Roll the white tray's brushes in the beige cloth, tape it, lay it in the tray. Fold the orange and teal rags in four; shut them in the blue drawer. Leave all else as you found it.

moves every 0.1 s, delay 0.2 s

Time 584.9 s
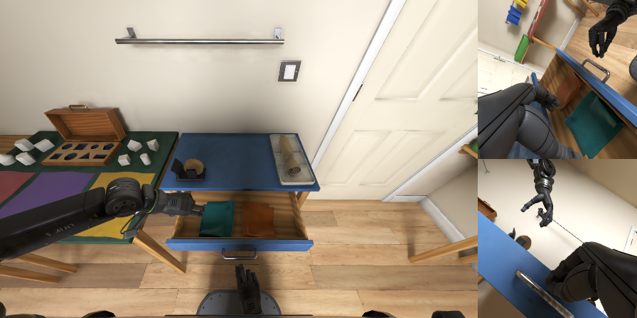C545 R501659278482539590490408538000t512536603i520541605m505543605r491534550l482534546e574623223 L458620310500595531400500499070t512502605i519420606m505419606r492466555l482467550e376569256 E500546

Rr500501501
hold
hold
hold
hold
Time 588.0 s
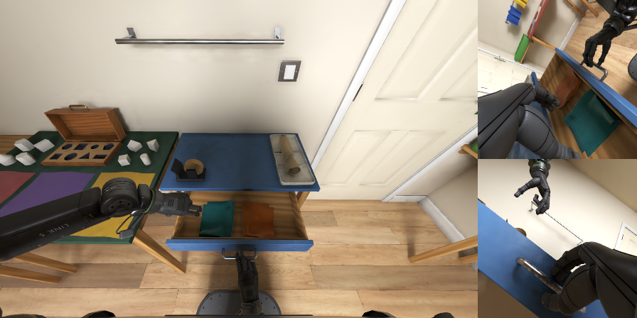C545 R502661286485537591494407537024t513521604i520558605m505557605r492534555l482533550e568623216 L457621310500595531400500499070t512502605i519420606m505419606r492466555l482467550e375568256 E500546

Rt500503500i500495500m500495500
Rt500503500i500495500m500494500
Rt500503500i500495500m500494500
Rt500503500i500495500m500494500
Rt500504500i500495500m500499499
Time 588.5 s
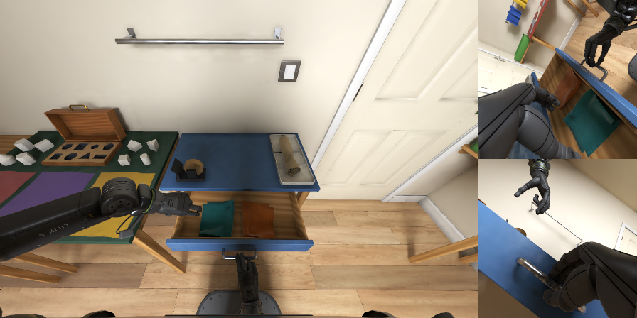C545 R502661286485537591494407537011t513526604i520550605m505549606r492534555l482533550e568623216 L457621310500595531400500499070t512502605i519420606m505419606r492466555l482467550e375568256 E500546

Ri500500499
Rt500501500i499497499m500497499
Rt501516494i498489496m499488495r500500499l500500499
Rt504531484i496481492m498481490r500500497l500500498
Rt506540474i494476487m497477485
Rl501500498
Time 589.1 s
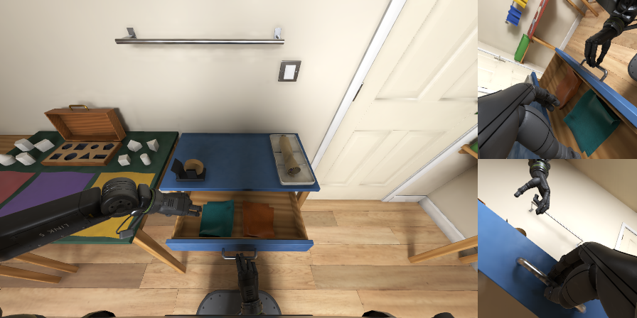C545 R502661286485537591494407537004t513529604i520547606m506546606r492534555l482533550e568623216 L457621310500595531400500499070t512502605i519420606m505419606r492466555l482467550e375568256 E500546

Ri494476487m497478485r500500498l501500498
Rr500500498
Rm498483488r500500498l500500498
Ri494480488m498485490r500500498l500500498
hold
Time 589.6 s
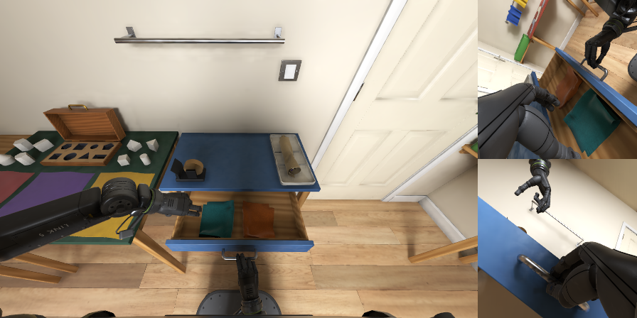C546 R502662287485538591494407537000t514533603i520543605m505539603r492534551l483533546e568624216 L457621310500595531400500499070t512502605i519420606m505419606r492466555l482467550e375568254 E500546

R500497493i495480489m498484488r500500498l500500498
R500497496
R500497500501499500500
R501497506r500501499l500501499
R501496511502499500500
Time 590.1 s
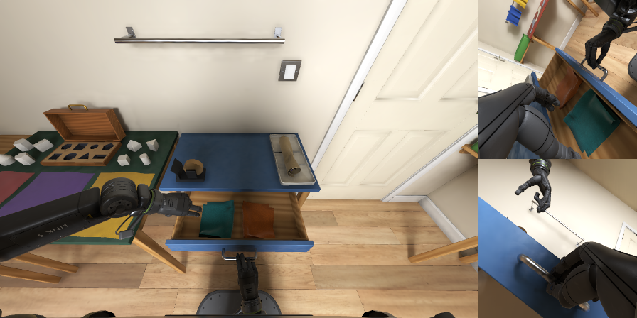C546 R502662287485537591494407537000t514534602i519543604m505538603r492534549l482533544e567624217 L457621310500595531400500499070t512502605i519420606m505419606r492466555l482467550e375568255 E500546

R501496516502500501500t505536476i495481490m499489493
R501496520503500501500i496483490m499491494r500501499l500501500
R501496525t506534477i495483490m499495497
R501495526502499501500i495484490r499501499
R501496528r499501500
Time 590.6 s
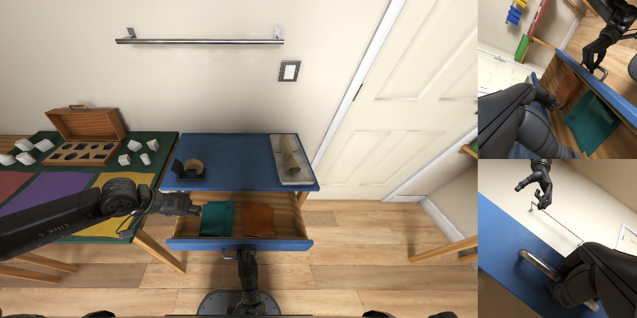C545 R502662294483534592494406534000t512537601i518537603m504527596r492535547l482535543e566625222 L457620311500595531400500499070t512502605i519420606m505419606r492466555l482467550e375568256 E500546

R501496528502499501500
R501496528
R501496528502500501500
R501496528
R501497528502499501500
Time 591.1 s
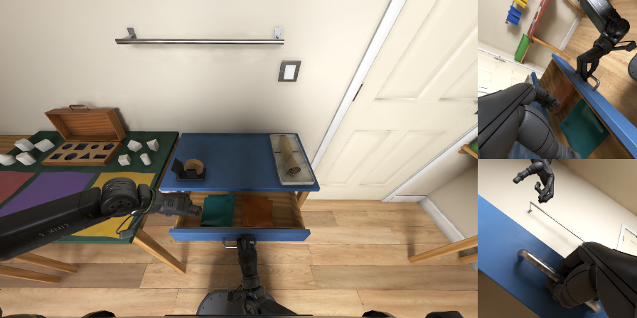C545 R502662304482531593494405531000t511537601i518536602m503527596r491537546l482535543e565626229 L457621311500595531400500499070t512502605i519420606m505419606r492466555l482467550e375568256 E500546

R501497528
R501497529502499501500
R501497528e494501516
R501497529502499501500e493501517
R501497528502499501500
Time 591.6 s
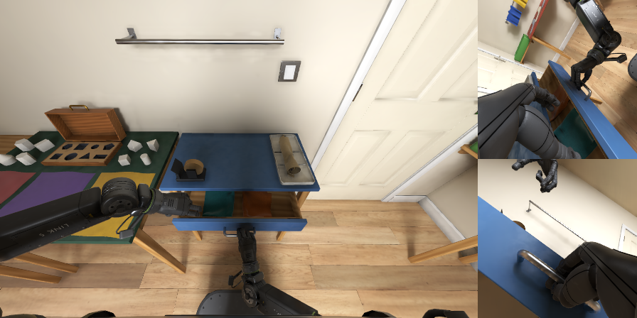C545 R502662314482528594494404528000t511537601i518536602m503527596r491537546l482535543e563627236 L457621311500595531400500499070t512502605i519420606m505419606r492466555l482467550e375568256 E500546

R501497528502499501500
R501498528502499501500
R501498528502499502500
R501498528502499502500
R501498528502499502500
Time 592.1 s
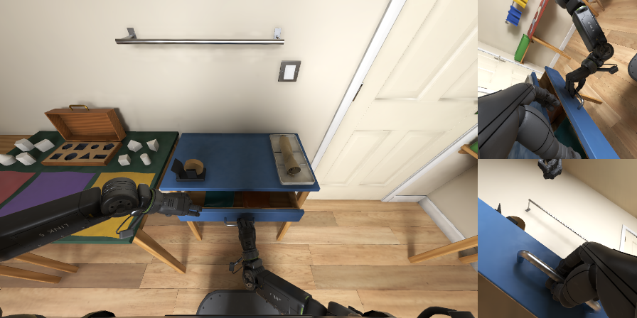C545 R502662324481525595494403525000t511537601i518536603m503527596r491537546l482535543e560627244 L457621311500595531400500499070t512502605i519420606m505419606r492466555l482467550e375568256 E500546

R501498526
R502498523501498501500
R501499518
R501499514501499502500
hold
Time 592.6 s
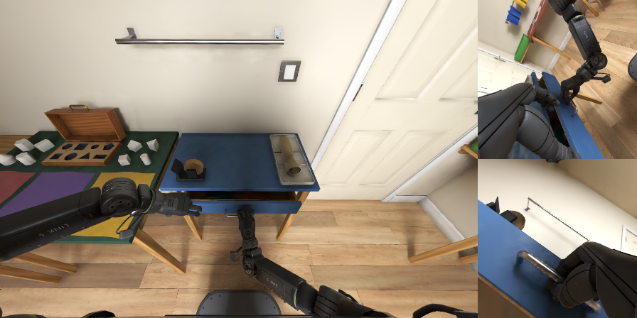C545 R502662333480523595494403522000t511537601i518536603m503527596r491537546l482535543e557626250 L457621311500595531400500499070t512502605i519420606m505419606r492466555l482467550e376568256 E500546

hold
hold
R501499508
R501499511
R501499514499499501500
R501499517
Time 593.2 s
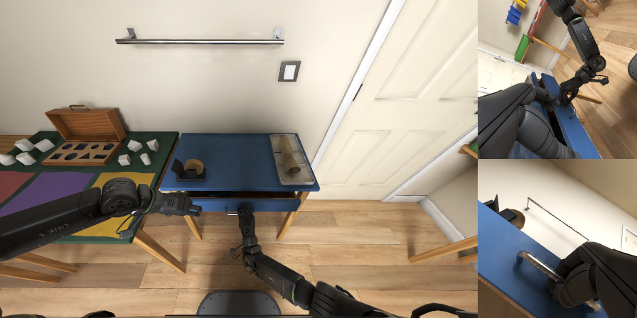C545 R502662334480523595494403522000t511537601i518536603m503527596r491537547l482535543e556626252 L457621311500595531400500499070t512502605i519420606m505419606r492466555l482467550e375568256 E500546

R502499519498498501500
R502498521
R502498522
R501498522499499502500
R501498522
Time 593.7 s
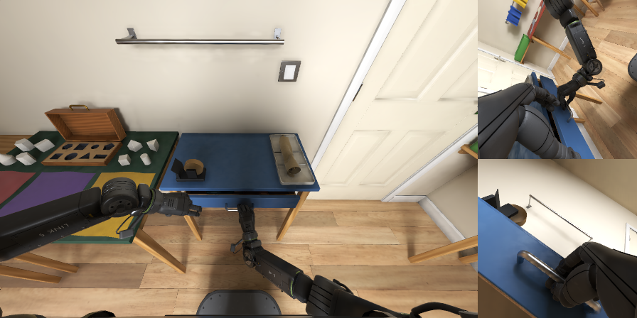C545 R502662340480524595493403524000t511537601i518536603m503527596r491537546l482535543e555625256 L457621311500595531400500499070t512502605i519420606m505419606r492466555l482467550e376568256 E500546

R501498521498499501500
R501498522
R502498522498498501500
R502498522
R502498521498499502500
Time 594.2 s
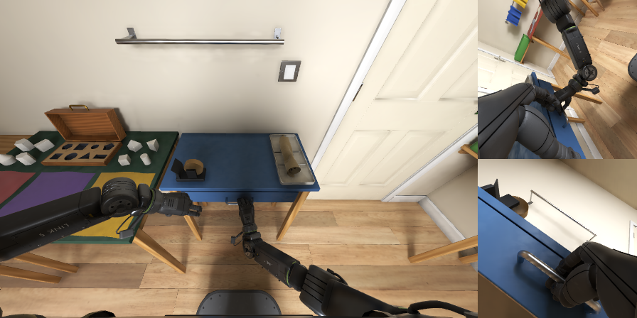C545 R502662347480526594493403525000t511537601i518536603m503527596r491537546l482535543e552623262 L457620311500595531400500499070t512502605i519420606m505419606r492466555l482467550e375568256 E500546

R502498521498499501500
R501498521
R501498520
R501498517499498502500
R501498513
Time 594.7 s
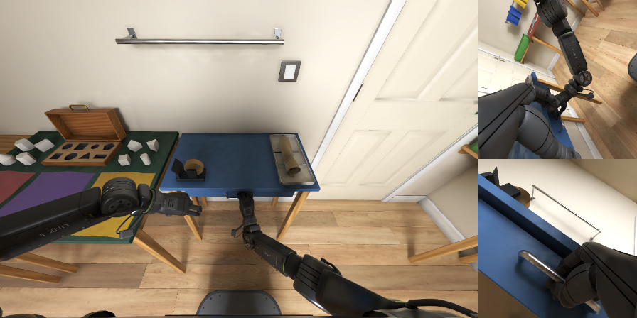C545 R502662354479528594492404527000t511537601i518536603m503527596r491537546l482535543e548621267 L457621311500595531400500499070t512502605i519420606m505419606r492466555l482467550e376568256 E500546

R502498513499499502500
R502498513
hold
hold
Rt506529482i497489493m500499499
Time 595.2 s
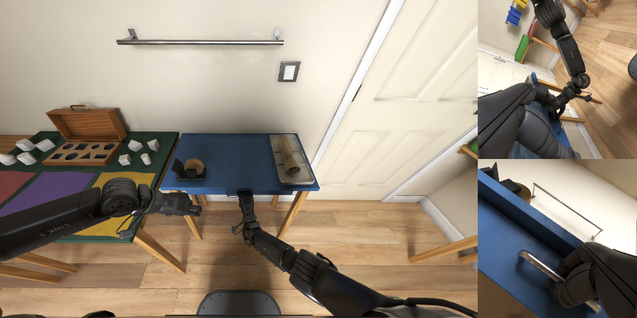C545 R502662357479529593492404528000t511538601i518536603m503527596r491537546l482535543e547621269 L457620311500595531400500499070t512502605i519420606m505419606r492466555l482467550e376569257 E500546

R501498511t503510496i500502500m502514506r500499504l500500502
R501498510t502487503i503520503m503528508r500497507l501498503
R501498508t501478504i502523503m502530508r500498507l501498506
R501498506t501473505i502520503r500498508
R502499504t499476503i502524504m501521506r500499508
R501499504t500492501i501524503m500524506r500499507
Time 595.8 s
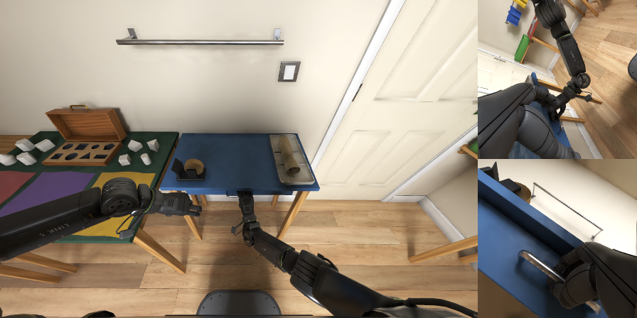C545 R502662356479529593493404528005t513526603i519545602m505543599r492535547l482533547e548621268 L457620311500595531400500499070t512502605i519420606m505419606r492466555l482467550e375568257 E500546

R501499503t500500499i500525502m500525506r500499507l500500501
R501499503t500503500i500523501m500524505r500500507
R501498502i500521501m500524504r500500508
R501498502i501518500m500524503r500500508
R501497502t500501500i501515500m500524502r500500507
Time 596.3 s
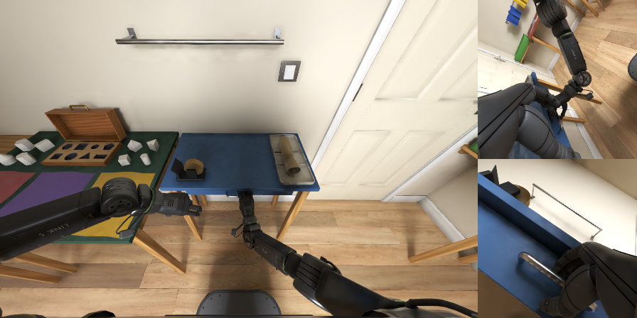C545 R502663353478529593493404528033t513514604i519563604m505556603r492534554l482533550e550622266 L457620311500595531400500499070t512502605i519420606m505419606r492466555l482467550e375568256 E500546

Ri501511500m500523501
R500496503i501506501m500523501
Ri501503501
Ri501501501m501522500
R500495504500499500500i501499500
